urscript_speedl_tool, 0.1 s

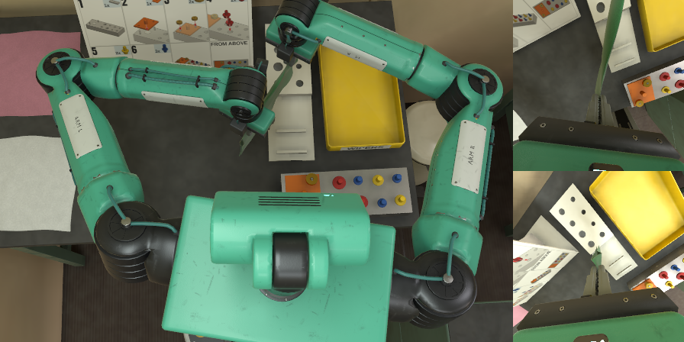R 79 1152 576, -1 100 1, 87 1 -49, 2. L -18 1152 406, 0 100 0, 86 0 -51, 3. Base. Camera 2221, 0 97 26, 100 0 0

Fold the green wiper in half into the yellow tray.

speedl(in_tool([0.064, 0.027, 0.000, 0.01, -0.01, -0.26]), a=5) # right
rq_move(255) # right
speedl(in_tool([0.064, 0.075, -0.001, -0.01, 0.00, -0.24]), a=5) # left
rq_move(242) # left
set_base([0.000, 0.000, 0.00])
